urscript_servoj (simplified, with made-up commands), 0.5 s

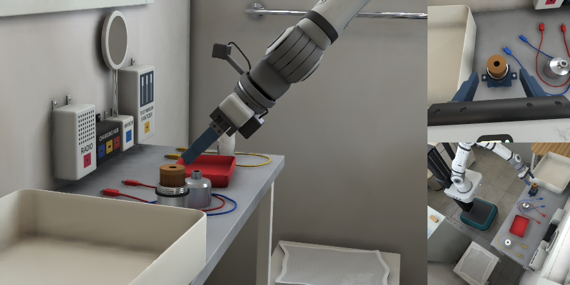R joints -27 27 108 -74 23 -83, 663 214 153, 68 -7 -73, -10 -100 1, 72. Torso joints 482. Camera 464 1340 429, 15 -96 -23, -99 -15 2
servoj([-0.4723, 0.4774, 1.8786, -1.2917, 0.4009, -1.4425])
rq_move(88)
set_torso([0.482])

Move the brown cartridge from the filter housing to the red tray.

servoj([-0.4812, 0.4789, 1.8829, -1.3436, 0.4090, -1.3815])
